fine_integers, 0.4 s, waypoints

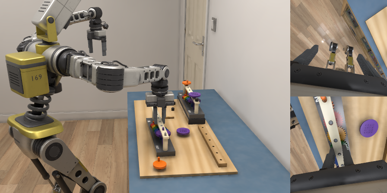R 261 -466 95, 0 0 -100, 79 -61 0, 21. L 387 116 290, 0 0 -100, 0 -100 0, 110. Base. Camera -598 -1260 610, 66 67 -33, 71 -70 -1
26133,-46576,9474,-28189,-13809,10,2109,38678,11559,29033,31414,27,11,11000,0,0,0

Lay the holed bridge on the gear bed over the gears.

26189,-46582,9673,-28186,-13825,3,3209,38679,11561,29032,31413,27,11,11000,-1,-4,3
